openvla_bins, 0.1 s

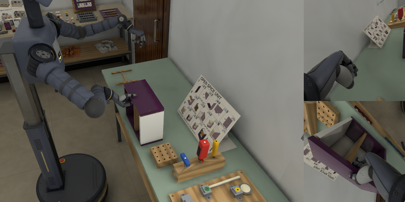R -99 -20 1594, 93 -29 21, 11 80 59, 9, tips 16 31 125, 23 56 124, 6 55 124, -10 43 56, -22 42 51. L -80 -389 1950, 17 89 42, -94 2 35, 0, tips 21 -44 80, 17 -48 124, 6 -43 74, -10 -40 66, -23 -39 60. Base. Camera 2086, 1 -78 -63

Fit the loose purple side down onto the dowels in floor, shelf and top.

129 127 128 128 128 128 0 126 120 136 129 132 132 128 131 130 128 128 128 128 128 128 128 128 128 128 128 128 0 128 128 128 128 128 128 128 128 128 128 128 128 128 128 128 128 128 128
